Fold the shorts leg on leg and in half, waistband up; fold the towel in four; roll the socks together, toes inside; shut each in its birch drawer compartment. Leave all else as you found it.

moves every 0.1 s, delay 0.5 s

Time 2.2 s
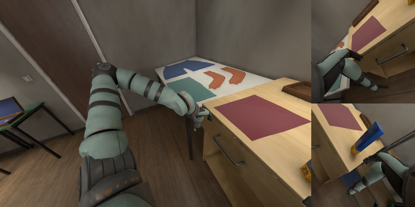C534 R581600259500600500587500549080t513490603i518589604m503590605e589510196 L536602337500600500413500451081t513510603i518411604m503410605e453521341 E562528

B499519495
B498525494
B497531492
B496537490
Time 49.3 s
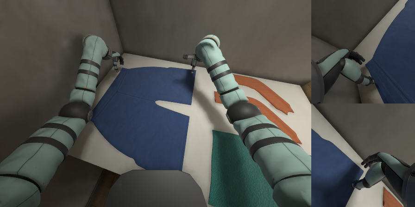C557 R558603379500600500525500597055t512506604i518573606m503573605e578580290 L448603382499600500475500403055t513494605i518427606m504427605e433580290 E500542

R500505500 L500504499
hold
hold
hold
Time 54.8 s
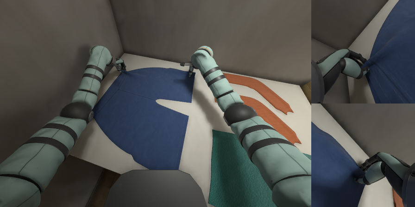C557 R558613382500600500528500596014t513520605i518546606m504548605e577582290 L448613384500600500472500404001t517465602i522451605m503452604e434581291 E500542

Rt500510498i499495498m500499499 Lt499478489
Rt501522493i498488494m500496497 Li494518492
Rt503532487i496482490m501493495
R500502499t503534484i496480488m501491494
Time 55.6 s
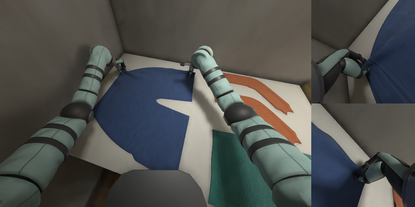C557 R558613382500600500528500596002t513526605i517539604m504541605e577582290 L449613384500600500472500404000t515464602i518450605m503453605e434581291 E500542

hold
hold
Rm500490495
hold
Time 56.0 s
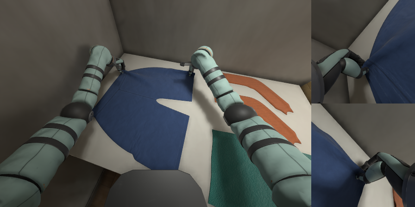C557 R558613382500600501528500596000t513526605i518539604m502540604e577582290 L449613384500600500472501404000t515464602i518450605m503453605e434581291 E500542

hold
hold
hold
hold
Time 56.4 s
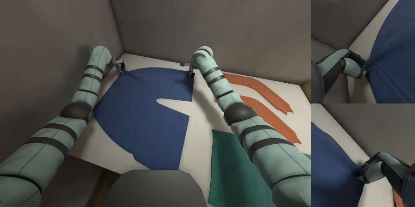C557 R558613382500600501528499596001t514526605i518539604m505540605e577582290 L449613384500600501472501404000t516464602i518450605m503453605e434581291 E500542

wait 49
R500498499 L500501498
R500495498 L499498498
R500491498 L499495497
R500488497m499490494 L499492496
R499487496500500500500 L499490496
R499487496 L500490497t501478488
R500487497t503533484 L500490497
R500487497 L499490497
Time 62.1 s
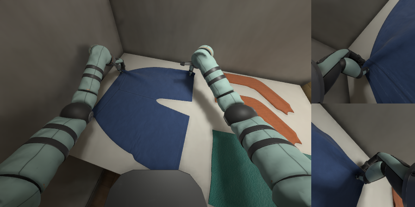C558 R558611381500600500528500596001t514526605i518539604m505541605e577582289 L448612383500600500472500404000t516464602i518450605m503453605e433581289 E500542

R500487497 L499490497
R499487497 L499490497
R499487496 L500490497
R500488496499500500500 L500490497
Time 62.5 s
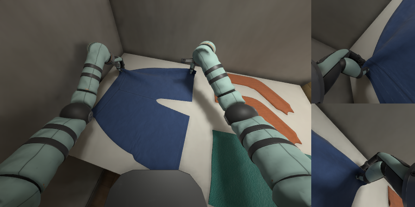C557 R558606380500600500528500596001t514526605i518539604m504540605e577581289 L448609383500600500472500404000t516464602i519450605m503453605e433581290 E500542

R500489497 L500491497
R500489498 L499491497499500500500
R499489497 L499492497
R499490497 L500492497
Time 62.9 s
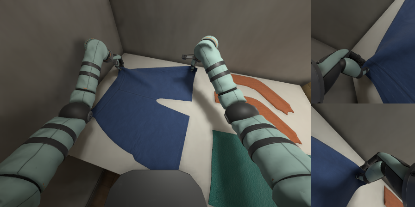C557 R558601379500600500528500596001t514526605i518539604m503540605e577580290 L448605382500600500472500404000t516464602i519450605m503453605e433581290 E500542

R500493498
hold
hold
hold
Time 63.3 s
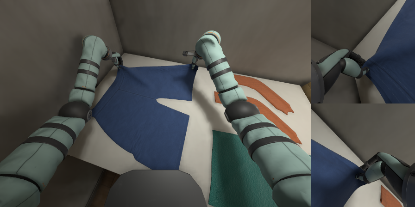C557 R557597378500600500528500596000t514526605i518539604m503540605e577579290 L448602381500600499472499404000t516464602i519450605m503453605e433580290 E500542

hold
hold
R499492494 L499496497
R497486490501500499500 L499495496501500500500
R496483489 L499494495
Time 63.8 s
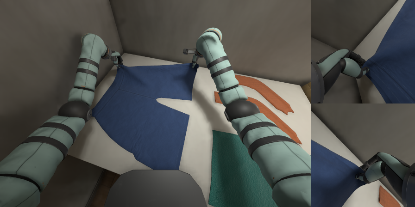C557 R557595378500600499528501596000t514526605i518539604m503540605e576578291 L448601381500600499472499404000t516464602i519450605m503453605e433579290 E500542

R496483489501500500500 L499494495501500500500
R496483488501500500500 L499494496502500500500
R496483487501500499500 L499494495
R496482487501500499500 L499494495
R495481486501500500500e499499501 L499493495501500499500
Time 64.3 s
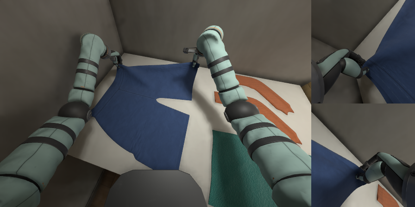C557 R556591375501600500528499596000t514526605i518539604m503540605e576579290 L448600380500600500472500404000t516464602i519450605m503453605e432580290 E500542

R495481485501500500500 L499493494502500499500
R495482484501500499500 L499494494
R495483483501499499500 L499494494501500500500
R495483483501500500500 L499494494501500500500
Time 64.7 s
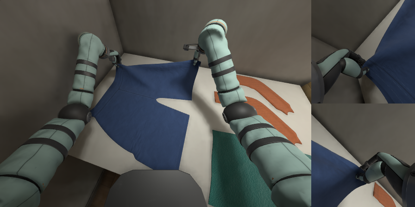C557 R555584370501600503528497596000t514526605i518539604m503540605e575580290 L447598379500600502472502404000t516464602i519450605m503453605e432582289 E500542

R494483482501500500500 L499493494501501500500
R493483482 L498493494502500499500
R493484481501500499500 L499493494502500499500
R494485481 L499494494
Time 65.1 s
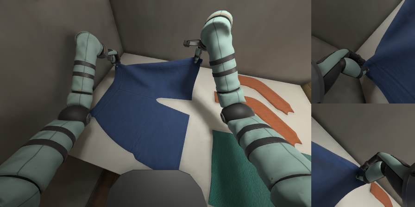C558 R552577364502600505528495596000t514526605i518539604m503540605e573581290 L447596377501600504472504404000t516464602i519450605m503453605e431584288 E500542

R494486481 L499494494501500500500
R494486482501500500500 L499494495
R494486482e467502495 L499495495501500500500
R494487482501500499500e459501493 L499494494
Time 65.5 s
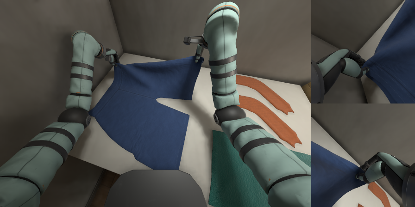C558 R550570357502600507528493596000t514526605i518539604m503540605e566584289 L446593375502600507472507404000t516464602i519450605m503453605e430585286 E500542

R494489482e462499492 L499495494501500499500m501510495
R495490483e469498492 L499496495501500499500
R496490484501500499500e475496493 L499495495501500500500
R496491485e479497493 L499495495501500500500
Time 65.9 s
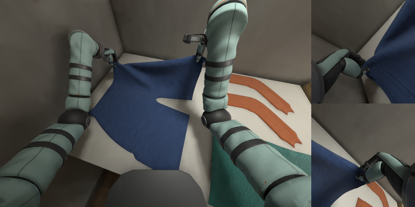C557 R547565349502600508528491596000t514526605i518539604m503540605e553585288 L446592373502600508472508404000t516464602i519450605m503453605e429586286 E500542

R498494490
R500497496
hold
hold
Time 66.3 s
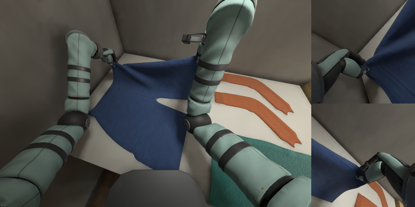C557 R545561342503599510528490596000t514526605i518539604m503540605e537585284 L445591372502600509472510405000t516464602i519450605m505453605e429588285 E500542

hold
hold
hold
hold
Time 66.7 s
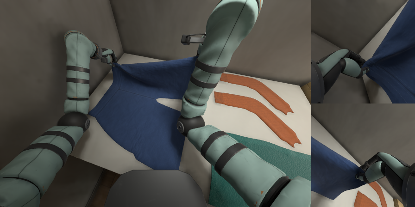C557 R544560340503599510528490596000t514526605i518539604m503540605e533584283 L445590371503599510472510405000t516464602i519450605m505453605e429588284 E500542

hold
B498501500
B490503500
B476507500
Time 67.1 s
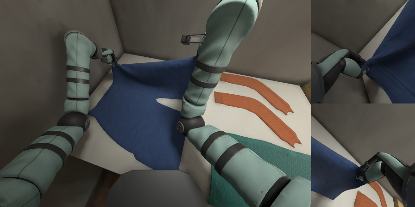C557 R544560340503599510528490596000t514526605i518539604m503540605e533584283 L445590371503599510472510405000t516464602i519450605m505453605e429588284 E500542

L499495495501500500500 B463511500
B453514500
L499495495 B447515501
B446515501
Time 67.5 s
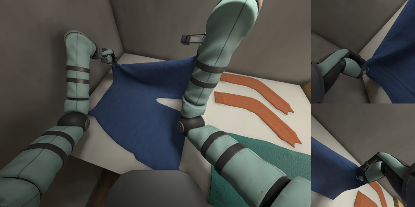C558 R544560340503600509528490596000t514526605i518539604m503540605e533584281 L445591371502600509472510405000t516464602i519450605m505453605e428588283 E500542

R501500501 B451514500
B460512500
B473508500
B487504500
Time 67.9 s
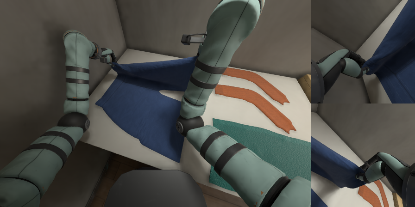C557 R544560340503599510528489596000t514526605i518539604m503540605e533584282 L445590371503599510472511405000t516464602i519450605m505453605e429588284 E500542

hold
hold
hold
hold
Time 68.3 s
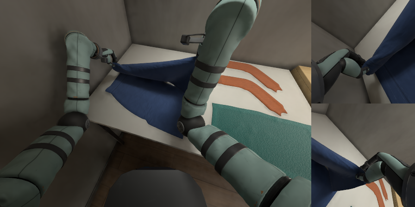C557 R544560341504599510528489596000t514526605i518539604m503540605e534584285 L445590372503599510472511405000t516464602i519450605m505453605e429588286 E500542

hold
hold
hold
hold
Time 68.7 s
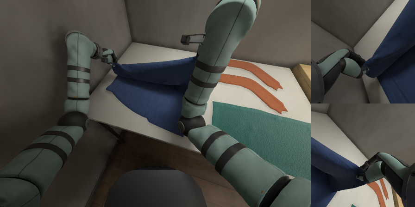C558 R544561340503600509528490596000t514526605i518539604m503540605e533584282 L445591371503599510472510405000t516464602i519450605m505453605e428588284 E500542

hold
hold
hold
hold
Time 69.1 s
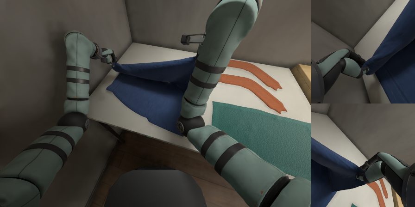C557 R544560340503599510528490596000t514526605i518539604m503540605e533584283 L445590371503599510472510405000t516464602i519450605m505453605e429588285 E500542

hold
hold
hold
hold
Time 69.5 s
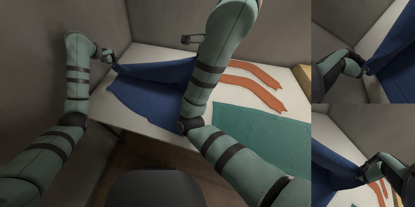C557 R544560340503599510528490596000t514526605i518539604m503540605e533584283 L445590371503599510472510405000t516464602i519450605m505453605e429588284 E500542

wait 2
R499498500 L499498498 B500500499
R497498501500499500500 L496498498500499500500 B499501496
R495498502500498500500 L493498498500498500500 B498502493
R492498503500498500500 L490498496500498500500 B497502490
R490498505500497500500 L487498495500498500500 B497502487
R489498506500497500500 L485498496500497500500 B497503485
R487498508500497501500 L483498496500496500500 B496504483
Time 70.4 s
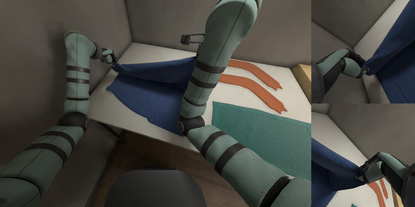C557 R543560340503599510527490596000t514526605i518539604m503540605e533584282 L444590371503599510472510405000t516464602i519450605m505453605e428588284 E500542

R485499508501496501500 L481498495500496500500 B495504480
R483498507501495500500 L480497493500496500500 B495504479
R483498508500495500500 L479497492500495501500 B495504479
R483498509500496501500 L479498493500495501500 B495504478
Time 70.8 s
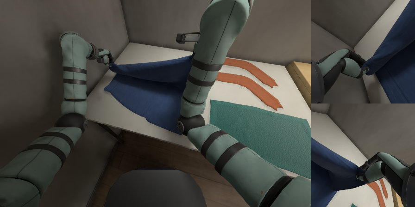C557 R540560343503599510524490597000t514526605i518539604m503540605e534583283 L439590370502599510475510404000t516464602i519450605m505453605e426589283 E500542

R482498508501496501500e509496506 L479498493500496500500 B495504478
R482498507501495500500 L480498493500496500500 B495504478
R484498506500495500500 L481498492500496500500 B495504479
R485498506500496501500 L483498492500496500500 B495504481
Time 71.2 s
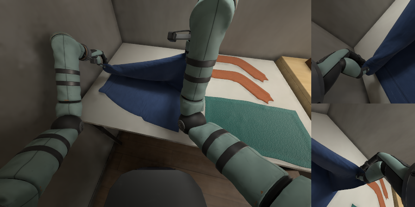C557 R532560347503599510518490598000t514526605i518539604m503540605e535582284 L430590368502599510481510402000t516464602i519450605m505453605e422590281 E500542

R486498505500497501500 L484498493500496501500 B496504483
R488498504500497500500 L486498493500497501500 B496503485
R490499503501497500500 L489498494500498500500 B497502487
R493498502501498501500 L492497495500498500500 B498502490
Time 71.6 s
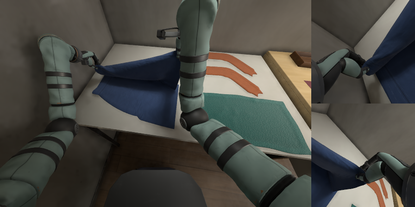C557 R524560351502599510511490599000t514526605i518539604m503540605e537580286 L421590366501599510488510401000t516464602i519450605m505453605e418591279 E500542

R496498501500498501500 L495497497 B498502493
R497498500 L497498498 B499501496
hold
hold
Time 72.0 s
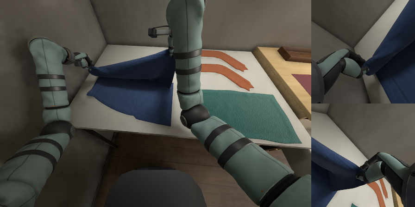C557 R518560354502599510507490599000t514526605i518539604m503540605e537578288 L414590363500599510493510401000t516464602i519450605m505453605e415591277 E500542

hold
hold
hold
hold
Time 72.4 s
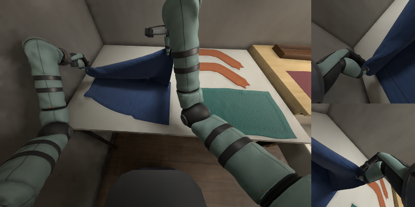C557 R515560355501599510505490599000t514526605i518539604m503540605e536577288 L412590362500599510494510401000t516464602i519450605m505453605e414591276 E500542

hold
hold
hold
hold
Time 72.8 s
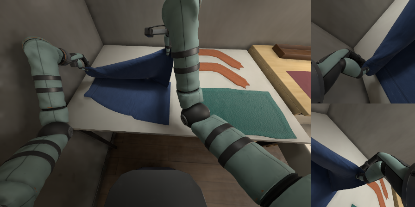C557 R515560355501599510505490599000t514526605i518539604m503540605e536577288 L412590362500599510494510401000t516464602i519450605m505453605e414591276 E500542

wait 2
Re519497508
Re536494515
R502498499e542489517
Re544484516
Re547477515
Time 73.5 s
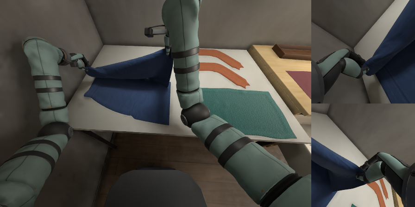C557 R515560355501599510505490599000t514526605i518539604m503540605e536577288 L412590362500599510494510401000t516464602i519450605m505453605e414591276 E500542

Re548470513
Re546463510
R502498498e541457507
Re531462504
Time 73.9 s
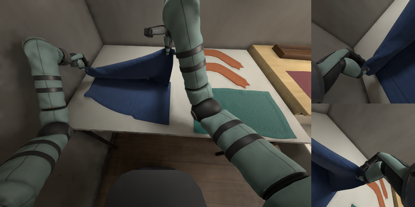C557 R515560355501599511505489599000t514526605i518539604m503540605e552573294 L412590362500599510494510401000t516464602i519450605m505453605e414591276 E500542

hold
R502498499
hold
hold
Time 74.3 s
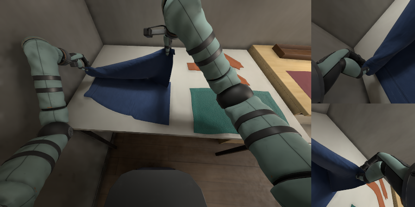C557 R515560355502599511505489599000t514526605i518539604m503540605e571557299 L412590362500599510494510401000t516464602i519450605m505453605e414591276 E500542

hold
hold
hold
hold
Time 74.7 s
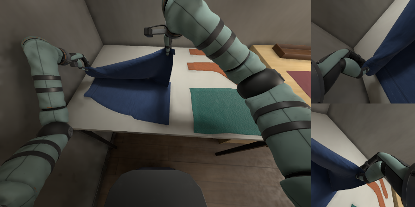C557 R515560355501599510505490599000t514526605i518539604m503540605e575552299 L412590362500599510494510401000t516464602i519450605m505453605e414591276 E500542

hold
R502498507 L501497502
R503498516 L501496505
R504498518 L501497505
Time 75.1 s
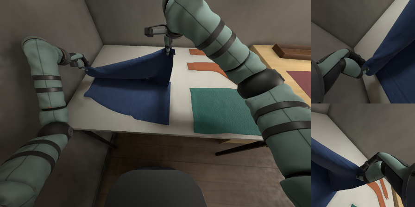C557 R515560355501599510505490599000t514526605i518539604m503540605e575552299 L412590362500599510494510401000t516464602i519450605m505453605e414591276 E500542

R504498517 L501497504
R503498515 L501496504
R503499513500500500500 L501496503
R503499511 L501497502
R503499509500500501500 L501498502
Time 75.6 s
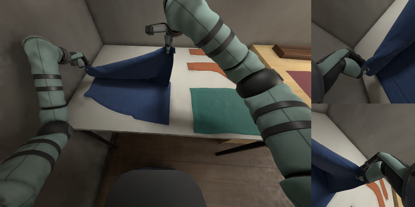C557 R516560360501600510505490599000t514526605i518539604m503540605e573552300 L412590364500600510494510401000t516464602i519450605m505453605e414590277 E500542

R503500507 L501498501501499500500
R503500506 L501497500
R502500504 L501497500
R501500503500500500500
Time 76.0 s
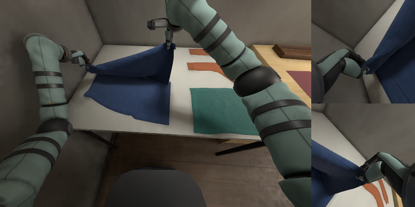C557 R517560367501600509505491599000t514526605i518539604m503540605e571551300 L412589366500599510494510401000t516464602i519450605m505453605e414588278 E500542

R502502501
R501504497 L500499497
R501507493 L500500496
R501509490 L501500495
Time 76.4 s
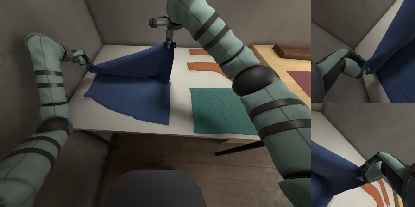C557 R518561371500600509505491599000t514526605i518539604m503540605e570550300 L412589367500599511495511401000t516464602i519450605m505453605e415588279 E500542

R501507488 L501500494501500500500
R500503486501500500500 L500500494
R499501485 L500500495
R499500484 L500500495501500500500
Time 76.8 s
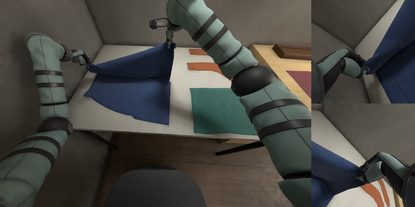C557 R518563371500600509505491599000t514526605i518539604m503540605e570552300 L412589366500599511495511401000t516464602i519450605m505453605e414589278 E500542

R499500483501500500500 L500501495
R499500482 L500501495501500500500
R499499483501500500500 L501500495
R499500484e505501498 L501500495501500500500
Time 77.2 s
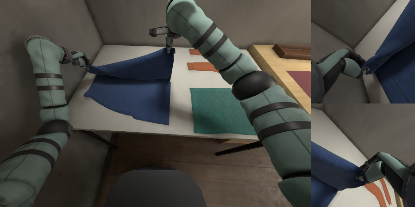C557 R517567366501599510505490599000t514526605i518539604m503540605e573556299 L412590365500599512495512401000t516464602i519450605m505453605e414591276 E500542

R499501484 L500500495
R500501485501500500500 L500500495501500500500
R500502486 L500501495
R500502486501500500500 L500501496501500500500
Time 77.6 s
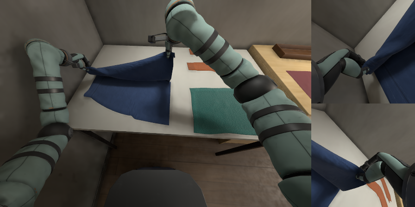C557 R517567359500599512505488599000t514527605i518539604m503540605e576558298 L411591363500599513495513401000t516464602i519450605m505453605e414593275 E500542

R500503487 L500501496
R499503487501500500500 L500500496501500500500
R499502487 L501500496
R500503488 L501500496
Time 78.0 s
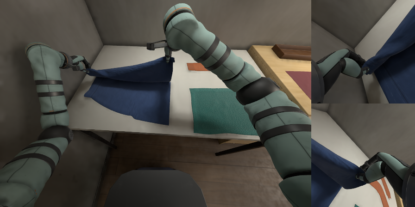C557 R516569353501599513505487599000t514527605i518539604m503540605e578559298 L411593362500599514495514401000t516464602i519450605m505453605e413595273 E500542

R500504488500500500500 L500501496501500500500
R500504488501500500500 L500501496
R500503489 L501500497
R500503489501500500500 L501500497501500500500
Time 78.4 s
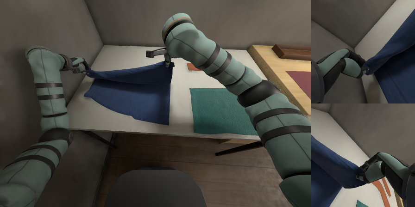C557 R515571348501599515505485599000t514527605i518539604m503540605e580561297 L411594360501599516495516401000t516464602i519450605m505453605e413596271 E500542

R500504489 L500500497
R500504490 L500500497
R500502494500500500500
R500499497 L501499498
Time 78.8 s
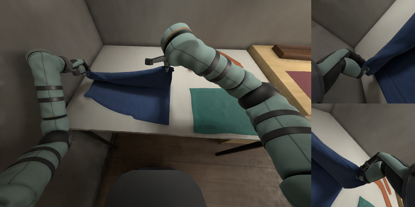C557 R515573343501599516505484599000t514527605i518539604m503540605e581563296 L411595359501599516495516401000t516464602i519450605m505453605e413597270 E500542

hold
hold
hold
hold
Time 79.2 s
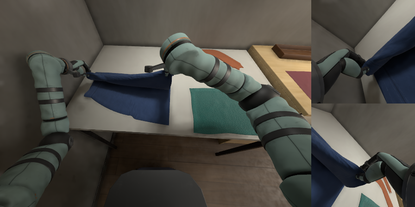C557 R515576340501599517505483598000t514527605i518539604m503540605e582564296 L411596359501599517495517402000t516464602i519450605m505453605e413598269 E500542

L501497499
R502498498 L502497499
R502499498501500500500
L501498499
R501498499
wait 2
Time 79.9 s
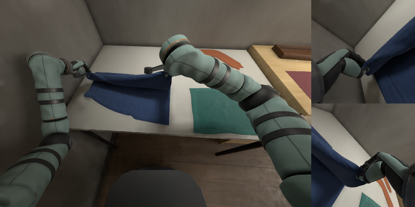C557 R515576339501599517505483598000t514527605i518539604m503540605e582564296 L411596358501599517495517402000t516464602i519450605m505453605e413598268 E500542

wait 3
R500501494 L500499498501500500500
R499504489 L500501496
R499505486501500500500 L500501495501500500500
R500506486 L500501495
R500507487501500500500 L500502496502500500500
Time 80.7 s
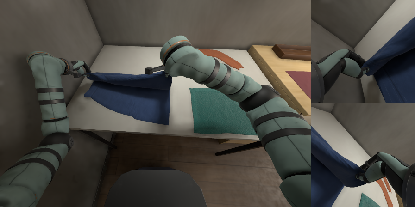C557 R515576340501598518505482598000t514527605i518539604m503540605e582564295 L411596359501599517495517402000t516464602i519450605m505453605e413598268 E500542

R499508487 L500502496
R499508487501500500500 L500502495501500500500
R500509487 L500503495
R500510488501500500500 L500503496502500500500
